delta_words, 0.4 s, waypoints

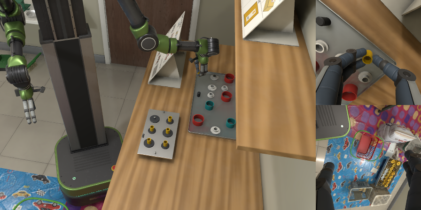R -563 1078 973, 10 94 -33, 29 -34 -89, 126, tips 0 -75 146, 12 74 147, -12 74 147. L 274 1112 1349, 0 100 0, -40 0 92, 9, tips 0 15 145, 12 -12 147, -12 -12 147. Base. Camera 2012, 2 72 70, 100 -3 0

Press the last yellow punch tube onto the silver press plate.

R right 0i500500500m500500500 L left 32 up 16 near 87 cw 20 close 9t500492497i500508497m500506498 B500500500
